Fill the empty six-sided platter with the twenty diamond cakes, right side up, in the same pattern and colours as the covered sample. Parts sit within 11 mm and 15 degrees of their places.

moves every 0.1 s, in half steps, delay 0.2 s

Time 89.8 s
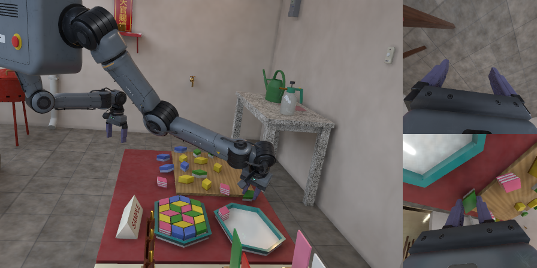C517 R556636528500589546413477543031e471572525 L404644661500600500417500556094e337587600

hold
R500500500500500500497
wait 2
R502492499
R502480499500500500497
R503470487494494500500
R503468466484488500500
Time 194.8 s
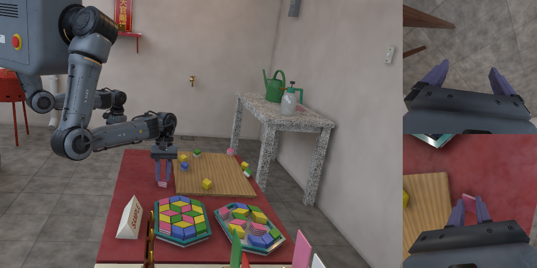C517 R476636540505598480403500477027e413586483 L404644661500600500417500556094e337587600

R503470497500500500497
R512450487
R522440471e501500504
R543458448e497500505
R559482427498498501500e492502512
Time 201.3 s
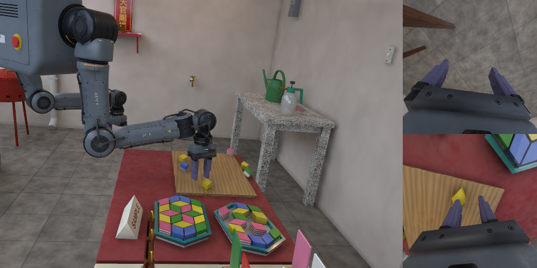C517 R509629540504600495414501448040e425591509 L403644661500600500417500556094e337587600

R462502597505492503500
R464502591505492503500
R469500575504494502500
R475500560504496502500
R484500543503496500500
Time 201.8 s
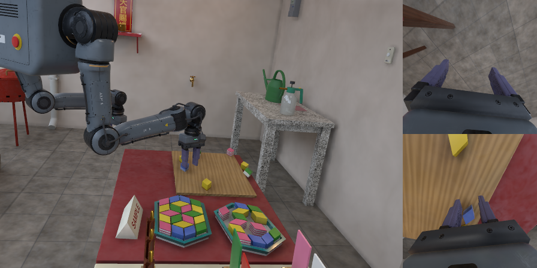C517 R500629565502600499419501442040e426591515 L404644661500600500417500556094e337587600

R489502527501496502500
R495502512
hold
hold
hold
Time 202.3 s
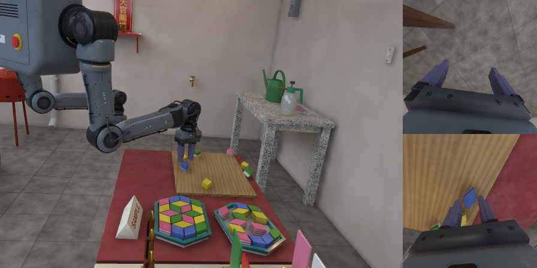C517 R495629578501600501421501438040e427591519 L404644661500600500417500556094e337587600

R500508500
R498516501502500499500
R498520501
R500520500
R500512500
hold
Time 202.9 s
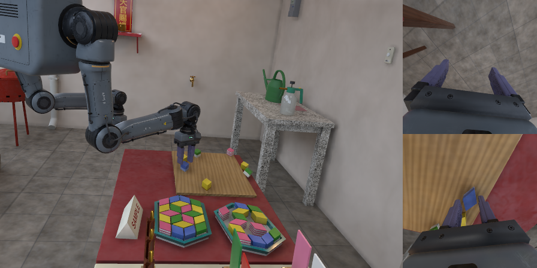C517 R494632578501600502421502439040e426591519 L403644661500600500417500556094e337587600

hold
R500500500500500500497
hold
hold
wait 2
R500500500500500500497
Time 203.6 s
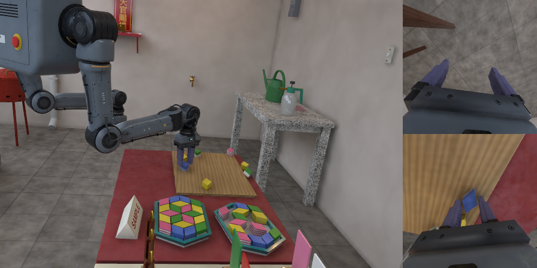C517 R494634578501600502421502439038e426591519 L404644661500600500417500556094e337587600

hold
R500500500500500500497
hold
R500500500500500500497
hold
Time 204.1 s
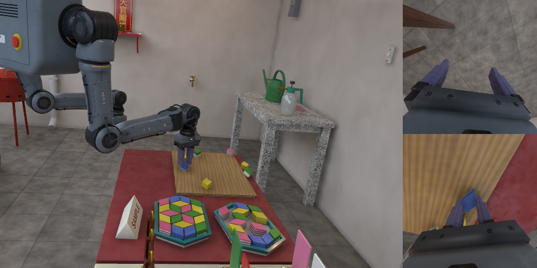C517 R494634578501600502421502439031e426591519 L404644661500600500417500556094e337587600

hold
R500498500500500500497
R500484500
R503470495
R518460472500502500500
R532460445498506501497
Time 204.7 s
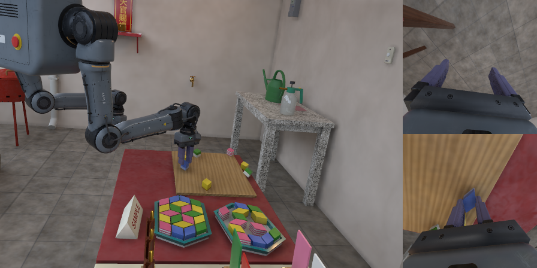C517 R494631578501600502421502439028e426591519 L403644661500600500417500556094e337587600

R544474421498510501500e507500486
R552490409500512500500
R554498405500514500500
R552500407498514501500
R555500407497512500500
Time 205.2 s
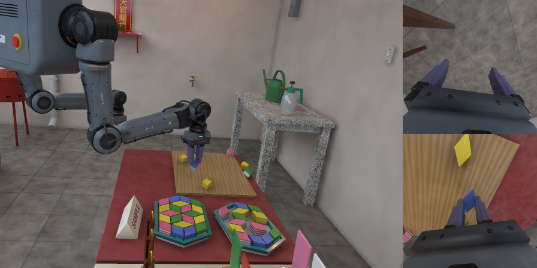C517 R504624562501600502417502444027e427591517 L404644661500600500417500556094e337587600

R556500405499512498497
R555500404500512500500
R554500405498512501500
R552500407497514500500
R555500407499514498500
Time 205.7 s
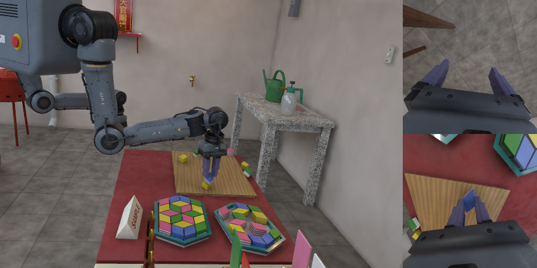C517 R520625532500600502410501456026e432590516 L403644661500600500417500556094e337587600

R552500409497512500500
R549500415498510501500
R543502427500510500500
R533504443499508498500
R520508462499504498500
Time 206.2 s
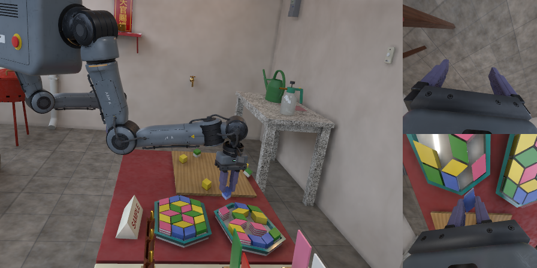C517 R534625507499600501406500467025e444588512 L404644661500600500417500556094e337587600

R512510477499504498500
R505506491
hold
hold
hold
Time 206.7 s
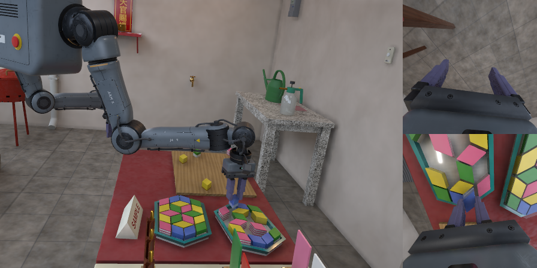C517 R538627500500600500404500470025e449586510 L404644661500600500417500556094e337587600

R498506501498500501500
R497512500
R499520498
R500526500
R498526501
R498520501
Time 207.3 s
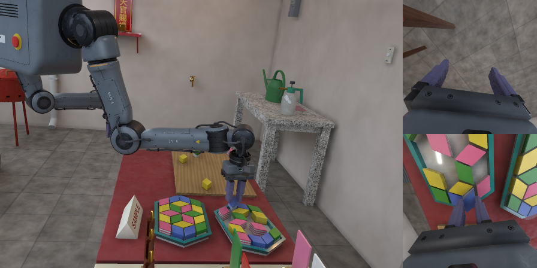C517 R538628500500600499404500470025e448586509 L404644661500600500417500556094e337587600

R500510500
hold
hold
R500500500500500500515
hold
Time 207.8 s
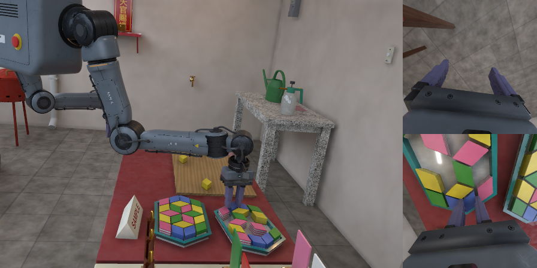C517 R537634500500600499404500470025e448586509 L403644661500600500417500556094e337587600

hold
hold
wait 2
R501498502
R498488507
R494480518
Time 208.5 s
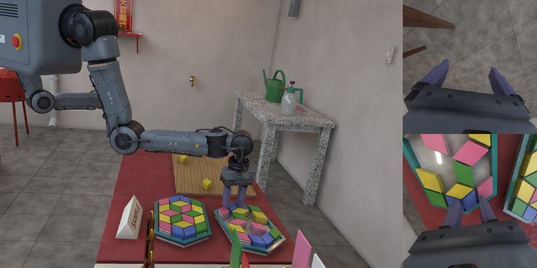C517 R538634500500600499404500470040e448586509 L404644661500600500417500556094e337587600

R489482546500498500500
R481488574500496500500
R475494592501494502500
R474498600501494502500
R474500600500496500500
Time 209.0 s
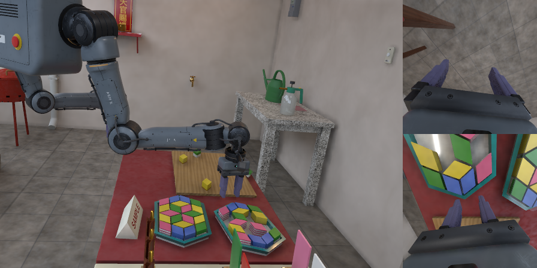C517 R535630509500600499405500469040e445587511 L404644661500600500417500556094e337587600

R473500601500496500500
R473500601500494500500
R474500600e497500515
R473500601503496500500e501498517
R473500601503494500500e504498523
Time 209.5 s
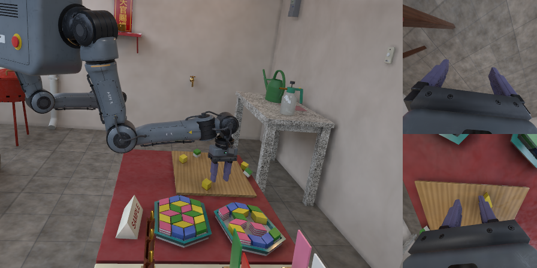C517 R527629540500600499407499464040e441588517 L403644661500600500417500556094e337587600

R474498600501494502500
R474498600500494500500
R474500600
R473500601501496502500
R473500601501494502500
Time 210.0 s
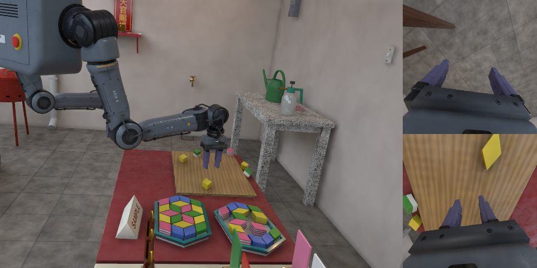C517 R520629569500600499409500459040e443587523 L404644661500600500417500556094e337587600

R474500600502494499500
R474498600502496499500
R474498600500496500500
R475500597501494502500
R477500590503494500500
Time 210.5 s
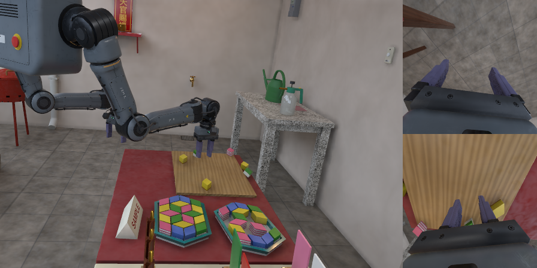C517 R513629597500600499411500455040e447584534 L403644661500600500417500556094e337587600

R479498575
R485498560500498500500
R488500542500498500500
R493500526
R496500511
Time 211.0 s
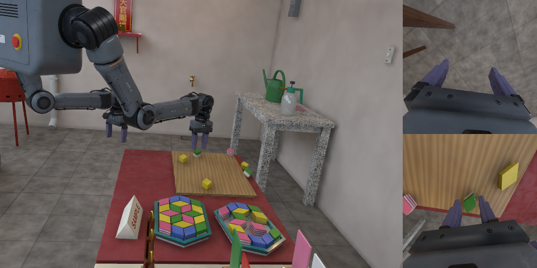C517 R508629617500600500412499452040e450577548 L403644661500600500417500556094e337587600

hold
R500500500
hold
R500502500500498500500
R500510500
R500520500
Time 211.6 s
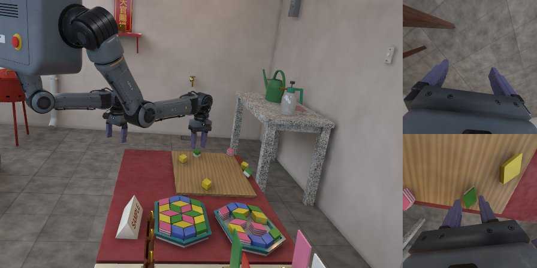C517 R507629621500600500412500452040e450576550 L404644661500600500417500556094e337587600

R500522500
R500520500
hold
hold
R498500501
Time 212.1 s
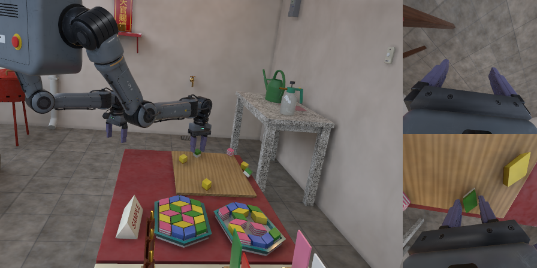C517 R507634621500600500413500451040e450576551 L404644661500600500417500556094e337587600

hold
hold
hold
R502500499500498500497
hold
hold
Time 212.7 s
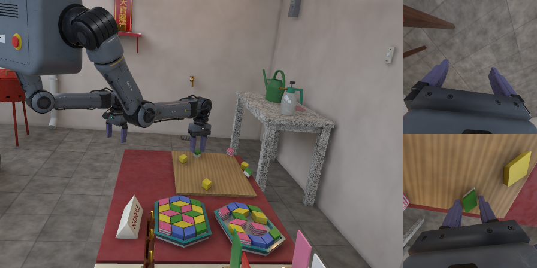C517 R507634621500600500413500451040e450576551 L403644661500600500417500556094e337587600

hold
R500500500500500500497
hold
R500500500500500500497
hold
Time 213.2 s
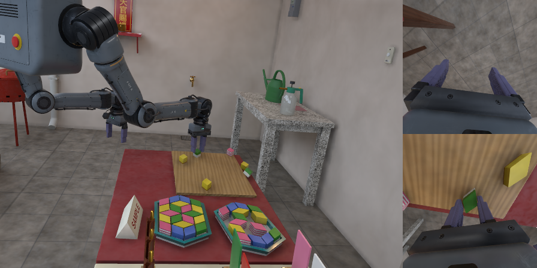C517 R507634621500600500413500450034e450576551 L404644661500600500417500556094e337587600

R500500500500500500497
hold
hold
R500500500500500500497
hold
hold
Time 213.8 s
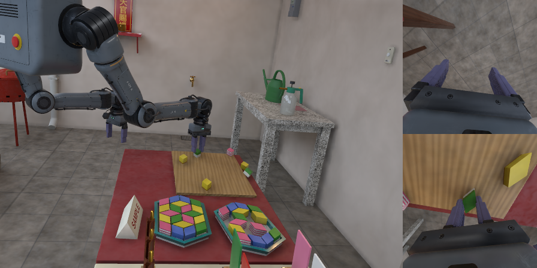C517 R507634621500600500413500450029e450576551 L404644661500600500417500556094e337587600

R500492500
R500478500500500500497
R504466486500502500500
R512458458
R520466428500502500500
R525484408500504500500
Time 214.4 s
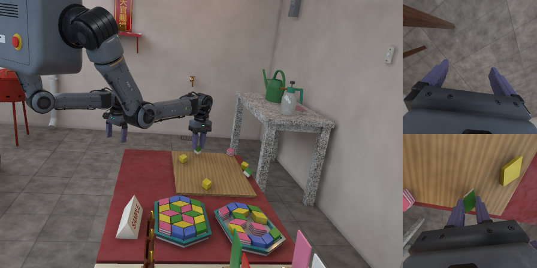C517 R508628618500600500413500451027e450577550 L403644662500600500417500556094e337587600

R527496402500504500497
R528500400500504500500
R528500400500504500500
R528500400498504501500
R528500400498504501500
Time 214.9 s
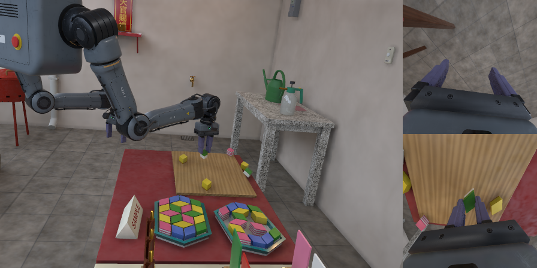C517 R514625595500600501411501454026e447584535 L403644661500600500417500556094e337587600

R528500400500504500500
R528500400499504498500e494508458
R528502400499504498500e498506460
R528500400500504500500
R527500402498504501500
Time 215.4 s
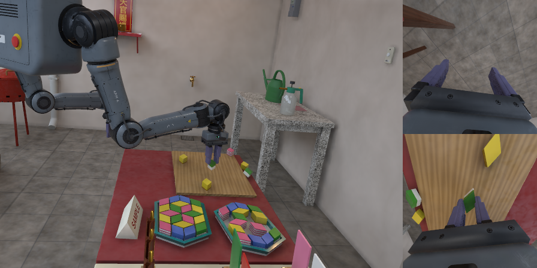C517 R522625564500600500410501457026e443587524 L403644661500600500417500556094e337587600

R527502402498504501500
R528500400499506498500
R528498400
R528500400500504500500
R528500400500504500500
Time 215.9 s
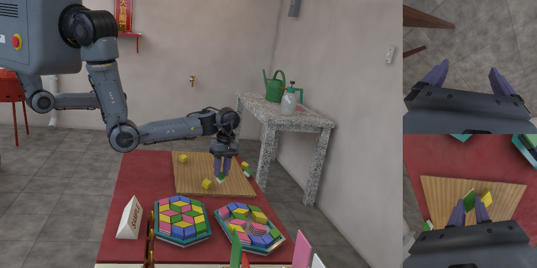C517 R530625536500600500408500462026e443588517 L404644661500600500417500556094e337587600

R528500400500504500500
R528500400497504500500
R528500400497504500500
R527500399500504500500
R528500400500504500500
